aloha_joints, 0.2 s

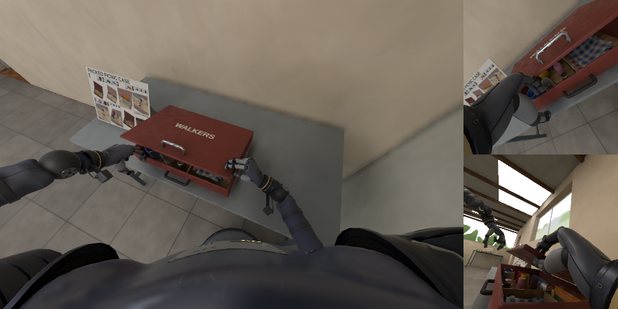R joints -14 9 -14 96 132 -53 -105, 392 -5 189, 35 90 -24, 35 12 93, 9, tips 15 34 124, 24 57 125, 7 57 125, -10 43 56, -22 42 51. L joints 108 91 -137 122 62 -27 17, 419 349 197, 4 -3 -100, -90 44 -5, 46, tips 15 -16 124, 24 -78 125, 6 -78 125, -10 -40 66, -21 -39 60. Torso joints 830. Base. Head -3 58. Camera 119 -2 727, 53 -3 -85, -5 -100 0
[1.883, 1.591, -2.389, 2.126, 1.083, -0.465, 0.290, 0.48, 0.015, -0.016, 0.124, 0.024, -0.078, 0.125, 0.006, -0.078, 0.125, -0.010, -0.040, 0.066, -0.021, -0.039, 0.060, -0.249, 0.161, -0.236, 1.674, 2.306, -0.934, -1.829, 0.09, 0.015, 0.034, 0.124, 0.024, 0.057, 0.125, 0.007, 0.057, 0.125, -0.010, 0.043, 0.056, -0.022, 0.042, 0.051, 0.830, 0.000, 0.000, 0.000, -0.053, 1.013]

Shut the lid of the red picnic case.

[1.890, 1.590, -2.377, 2.141, 1.080, -0.486, 0.303, 0.48, 0.015, -0.016, 0.124, 0.024, -0.077, 0.125, 0.006, -0.078, 0.125, -0.010, -0.040, 0.066, -0.021, -0.039, 0.059, -0.246, 0.168, -0.235, 1.677, 2.308, -0.933, -1.820, 0.00, 0.016, 0.045, 0.121, 0.023, 0.052, 0.123, 0.006, 0.053, 0.123, -0.010, 0.043, 0.056, -0.021, 0.042, 0.051, 0.830, 0.000, 0.000, 0.000, -0.053, 1.011]
